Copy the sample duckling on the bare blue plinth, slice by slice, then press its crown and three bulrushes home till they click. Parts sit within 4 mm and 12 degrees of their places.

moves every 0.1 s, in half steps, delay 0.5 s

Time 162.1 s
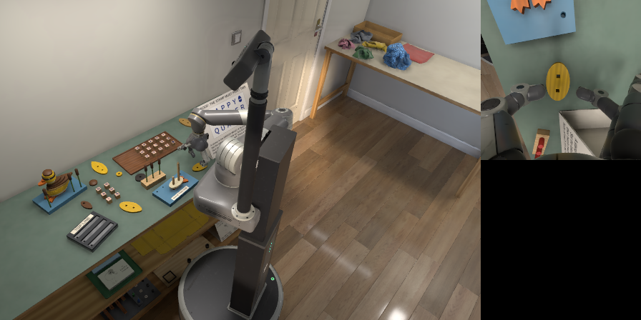C542 R474828612498600502432497574049t500463659i530622659m500535661r470622659e573747602

R501506499e497490503
Re500498500
hold
hold
Rt500504499i500502498m500496499r500502498
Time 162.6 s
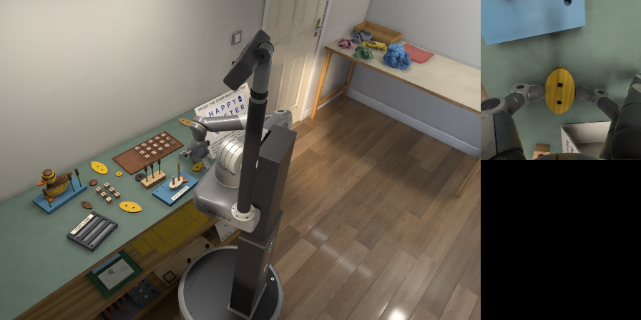C542 R475840612498600503433497574049t500463659i530622659m500535661r470622659e573749602

Rm500495499
Rt500504499
Rt500498500m500499499
Rt500500499i500501499m500496499r500502499
Rt500501500i500497502m500495498r500497502
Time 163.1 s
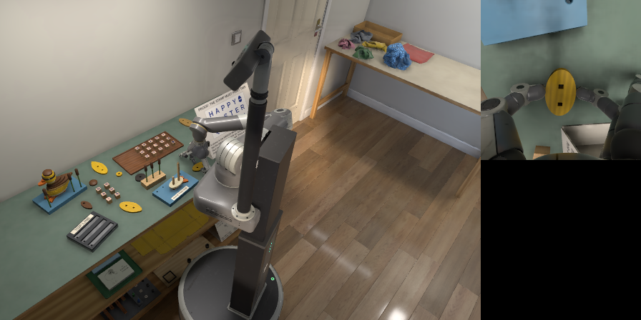C542 R475841612498600503433496574049t500463659i530622659m500535661r470622659e573748602

Rt500502499i500494504r500494505
Ri500494504r500492506
Ri500498502r500492506
Ri500501500r500493505
Rr500493505
Rt500504499m500493498
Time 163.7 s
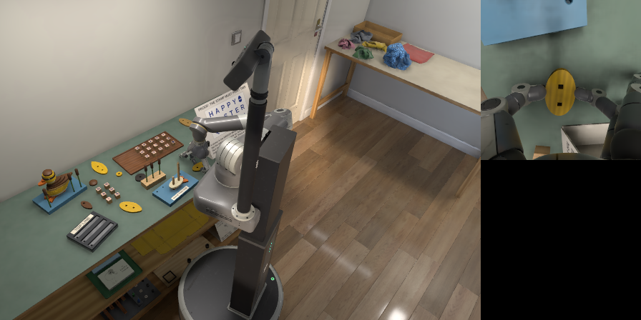C542 R475841612498600503433496574044t500464658i530619662m500532660r470621660e573748602

R499494499500498500500t500506498i500502499m500490497r500498501
R497484497500494500500i500503498m500489496r500501499
R497472494500488500500t500507497
R496460493500482500500m500488496r500499500
R494444489500472500500t500508497m500487495
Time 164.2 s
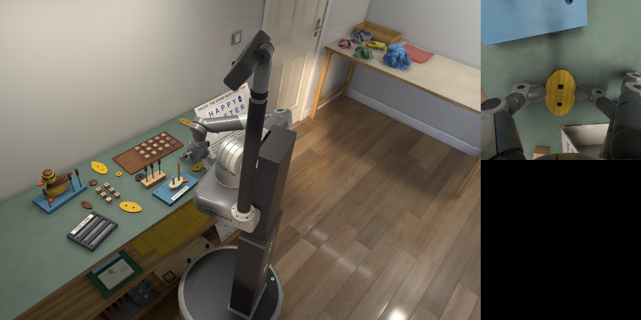C542 R475841612498600503433497574044t500464658i530611668m500532660r470610668e573748602

R493432485500462500500m500486495r500497501e497448506
R490422479499450499500t500509496m500485494r500498501e494444503
R488414478499444499500i500499501r500497502
R485412478500442500500t500510496m500484494
R487412476500440500500i500498501m500483493r500497502e491432495
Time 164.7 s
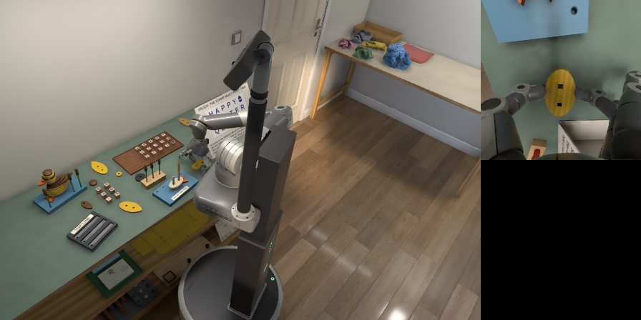C542 R475835611497600503427496568044t500464658i530614666m500532660r470608669e572743602

R487414476499440499500e491440495
R485416478497440500500t500512495i500499500m500482492r500497502e490444493
R485422478497440500500e488446492
R487432476499442499500i500503498m500480491r500496502e486454495
R487452476500442500500e484464496
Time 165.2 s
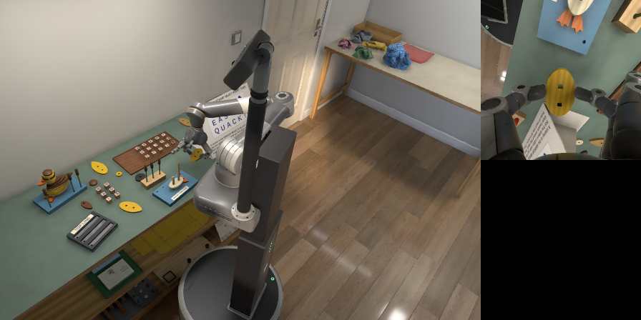C542 R472813606497600502404496527044t500464658i530613667m500532660r470604672e571725603

R485472478500442500500t500513494i500504498m500479490e486476500
R487488479499442499500r500497501e483486506
R487496476499440499500e482490508
R487500476500440500500i500499500r500497501e482490508
R487502476500442500500i500497502e482490508
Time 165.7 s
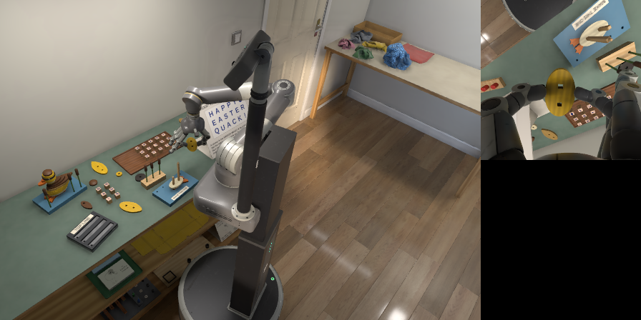C542 R468791599497600500405497470044t500464658i530605672m500532660r470600674e568710601

R487502476499442501500i500496502e480492506
R485504478499442501500i500495503e479494508
R487504476500442500500i500497501e475492509
R487504476500442500500i500497502e475492509
R487504476500442500500e475494509
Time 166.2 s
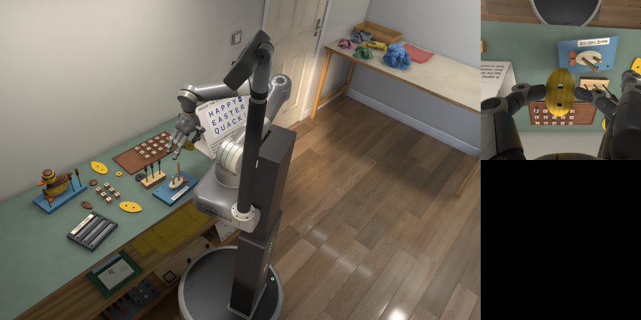C542 R464787592498600498437497423044t500464658i530608670m500531660r470596676e563705602

R487504476500440500500i500496502e473494508
R487506476500440500500i500499500e473494508
R487508476500442500500e472494509
R487510476500442500500i500499500e469494509
R485514478500442500500i500497501e469496509
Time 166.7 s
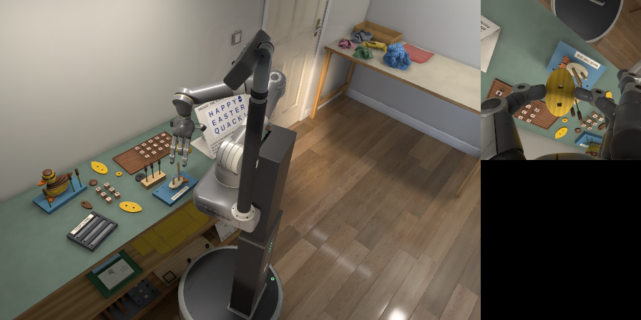C542 R460788586499600497488497401044t500464658i530602673m500531660r470595676e557702604

R487516479499446501500e473500508
R488516480499452501500i500496501e476500508
R491514483500460500500e476500508
R494512486500470500500e480502506
R496508490500478500500e487502505
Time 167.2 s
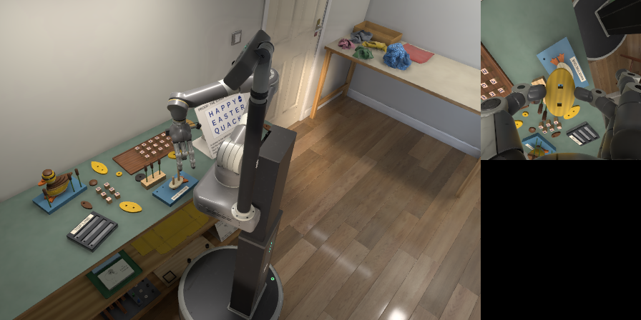C542 R457790579502600497544497410044t500464658i530600674m500531660r470595676e549701607

R497506494500486500500
R499502499500494500500
R500500500
hold
hold
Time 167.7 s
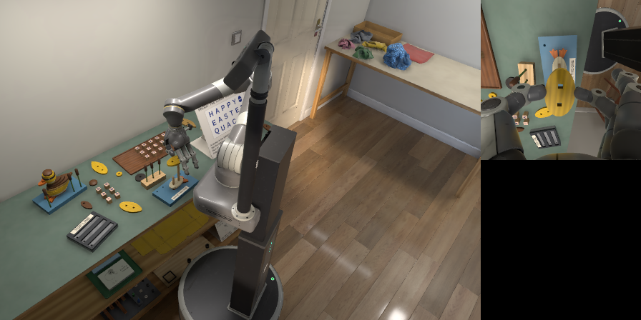C542 R454795574503600498577496437044t500464659i530594676m500531660r470595676e542700609

R500506500503500500500
R499512501504498498500
R499514501504498498500
R499512499
R500510497
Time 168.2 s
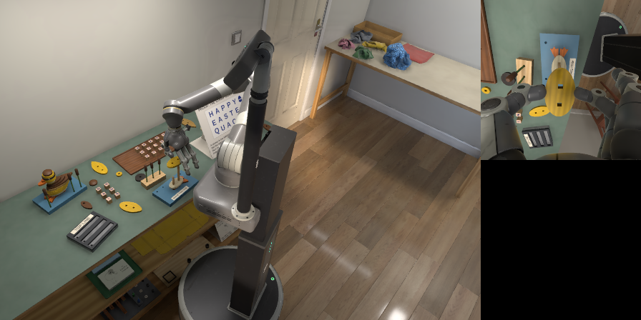C542 R454795574503600498581496442044t500464658i530594676m500531660r470595676e541700609

R499508499
R499508499
R500508500
hold
hold
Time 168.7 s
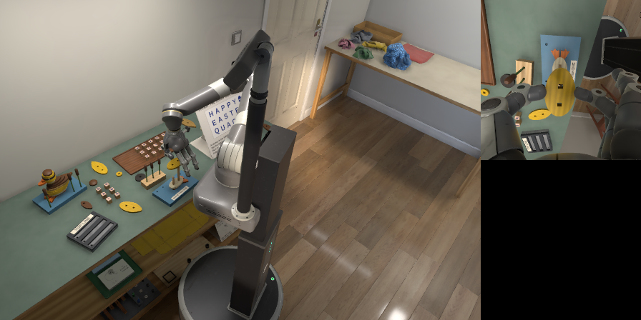C542 R453798574504600501582497443044t500464659i530594676m500531660r470595676e538700610

hold
R501506501489500506500
R502514504478500515500e567556503
R503520506474500519500e581574499
R502524504472500521500e580578494
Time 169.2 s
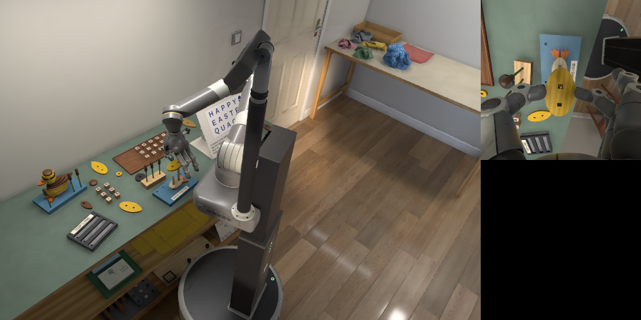C542 R453800574504600501582497443044t500465658i530594676m500532660r470595676e537701610

R502526504472500521500e578578488
R502524504471500522500e575578483
R502526504471500522500e567582479
R502528504471500519500e556580479
R502528504472500518500e550584476
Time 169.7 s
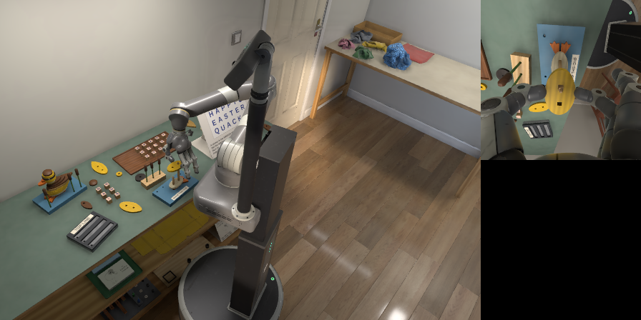C542 R454803574493599485582497443044t500465658i530594676m500532660r470595676e549711610

R502524504481500515500e533590477
R500518503499500501500e508546494
R499514501514500491500e483492512
R497512500514500491500e482480513
Re492492506
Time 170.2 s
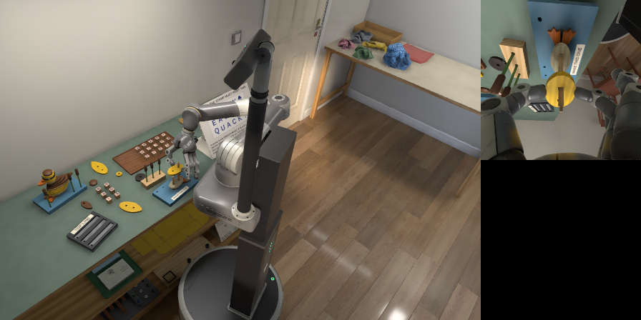C542 R454810574475587459583497444044t500465658i530594676m500532660r470595676e567732606

hold
hold
R500504500506500494500
R500508500510500493500
R499510501
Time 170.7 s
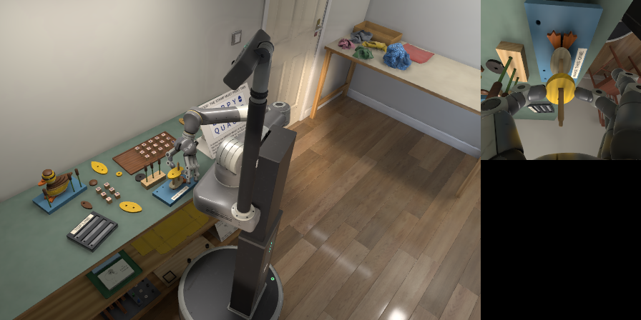C542 R454814574475588460583498444044t500465658i530594676m500532660r470595676e569741604

R500508500503500497500
R500510500
R500514500
hold
R500502500
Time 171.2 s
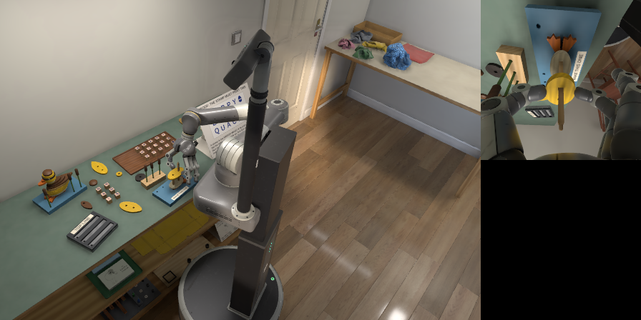C542 R454815574478590464582498443044t500465658i530594676m500532660r470595676e567739606

hold
hold
R500512500
R500526500e500518500
R500530500
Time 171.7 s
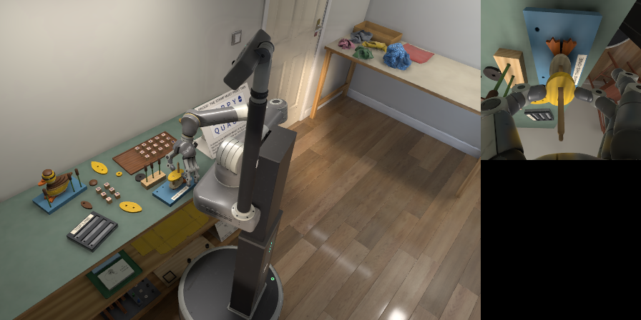C542 R454818574478591464582497443044t500465658i530594676m500532660r470595676e566739607

R500530500
R500530500
R500528500
R500520500
R500512500
hold
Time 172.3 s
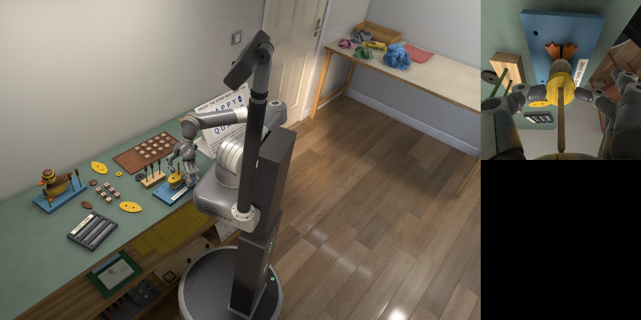C542 R454822574478591464582497443044t500465658i530594676m500532660r470595676e566742607

hold
hold
Rt500507498m500488496
Rt500499500m500499500
Rt500499502m500501500
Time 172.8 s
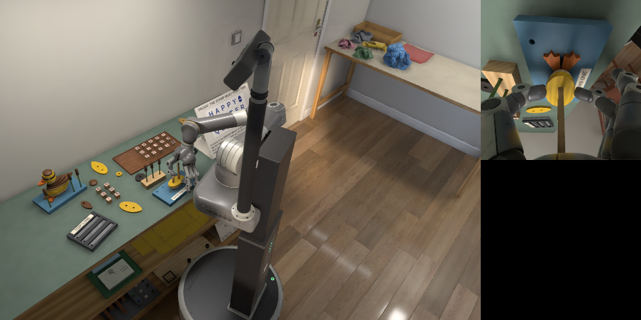C542 R454828574478591464582497444044t500465658i530594676m500532660r470595676e565744607

Rt500497505m500503500
Rt500496507m500504502
Ri500502499m500505503r500502499
Rt500499502i500509496m500504505r500509496
Rt500501497i500519490r500516491
Ri500517490m500501502r500517490
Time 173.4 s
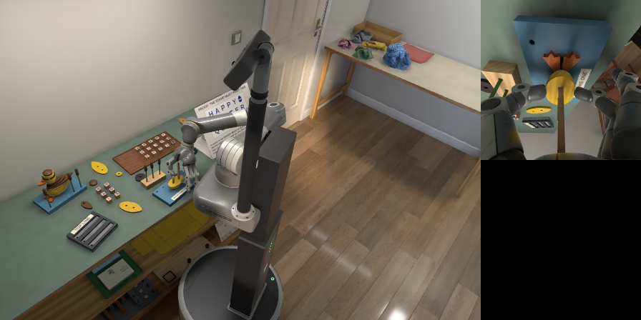C542 R454828574478591464582497443044t500464658i530594676m500532660r470595676e565744607

Rt500500497i500516489r500516489
Rt500499500i500513491r500513491
Ri500510492r500510492
Rt500499501i500506495r500507495
hold
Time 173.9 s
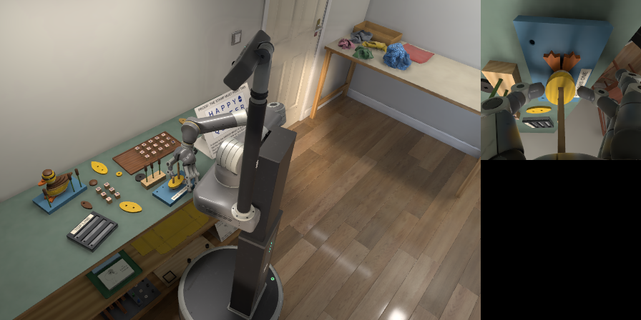C542 R454828574478591464582497443054t500461664i530603672m500538665r470603672e565744607

Rr500502498
R500488500i500501499e504500498
R500466500e506494497
R500442500
R499422499500502500500
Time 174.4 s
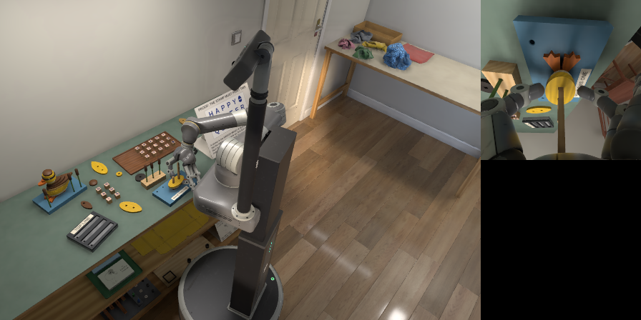C542 R454828574478591464582497443055t500460663i530623658m500538665r470622659e565744607

R497408497500506500500
R493398496500512500500e508460494
R486406492503524497500e501474499
R476428488504542496500
R468456484506554494500
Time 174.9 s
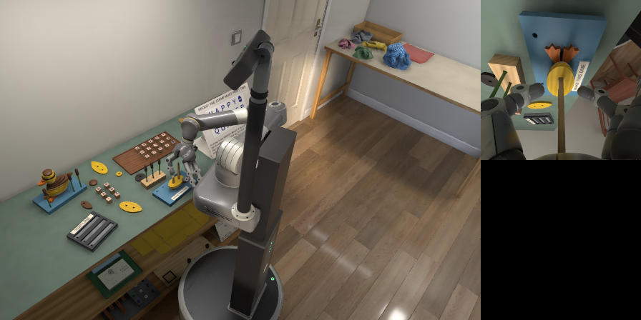C542 R454821574478591464582498443055t500460663i530624657m500538665r470624657e566741607

R466484481504558493500
R464500480504560493500e457490522
R466510481504560493500e438492524
R466514481504560490500e424488530
R466516481503560491500e414490529
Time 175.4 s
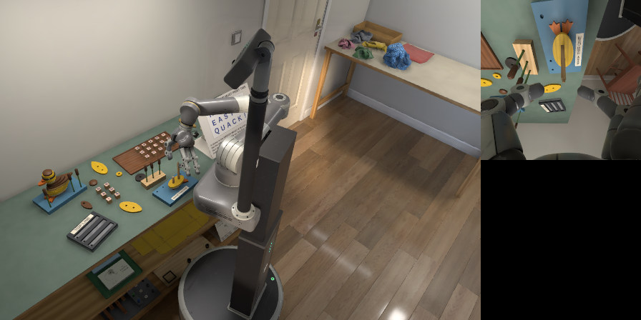C542 R450797573474592472569498428055t500460663i530624657m500538665r470624657e566730606

R467516480503560491500e406492526
R468516481501560490500e399492522
R467516480498560490500e400498518
R468516478497558492500e400506510
R471516478497560492500e404508505
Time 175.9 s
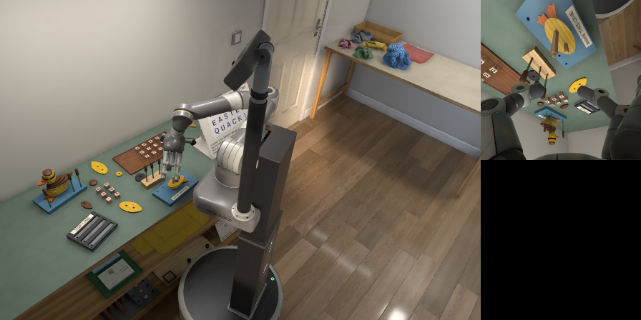C542 R441797568471595492519498402055t500460663i530624657m500538665r470624657e551726613

R471518478496560490500e410514502
R471518478494558492500e419520498
R473516477494558492500e426524496
R475516477493560493500e435530493
R475518477491560495500e445536491
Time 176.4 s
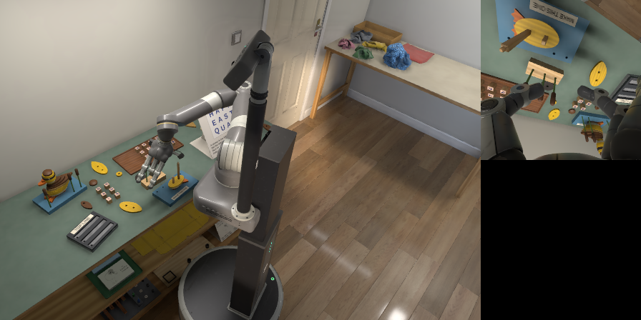C542 R432801563480598506462498408055t500460663i530624657m500538665r470624657e524726618

R477518475491558495500e452544493
R480516475493558496500
R481516474491558497500e472554492
R481516474492560500500
R482518472493560502500
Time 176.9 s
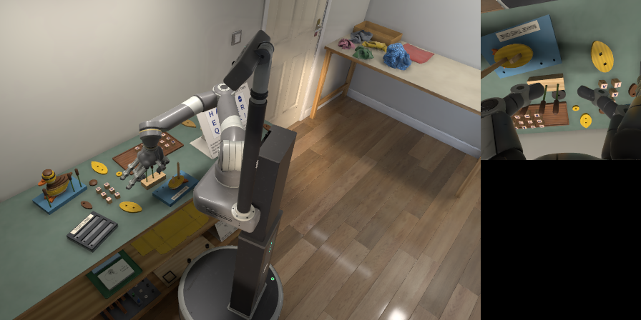C542 R425806557493599509417499444055t500460663i530624657m500538665r470624657e502731617

R482518469496558502500e474548487
R485518466497558500500e471548484
R486518468500560500500e473550482
R486518468500560500500
R488518466500560500500e474532484
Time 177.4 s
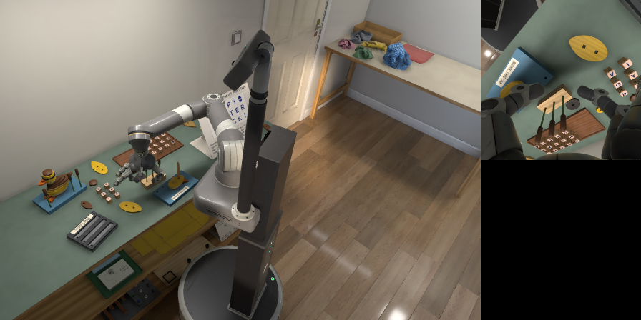C542 R419811550500600502400500499055t500460663i530624657m500538665r470624657e492745615

R489516465500560500500e470512485
R491516463500560500500e470500488
R491518463501560501500e471502487
R491518463500560503500e473504485
R492516462499560501500e474502487
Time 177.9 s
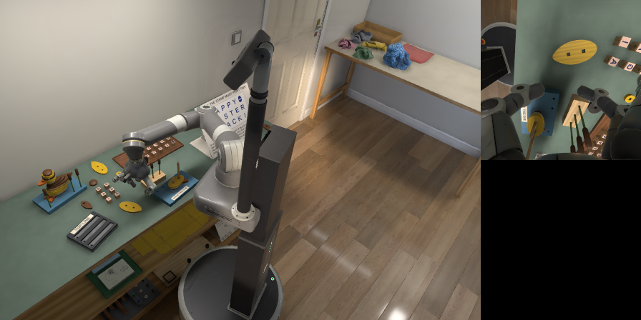C542 R415816541500600500416500554055t500460663i530624657m500538665r470624657e484758610

R493516463500560500500e473504485
R495516465500558500500e474506484
R495516468499554501500e477500486
R496514472499546501500e481502488
R497510477499536501500e486514486
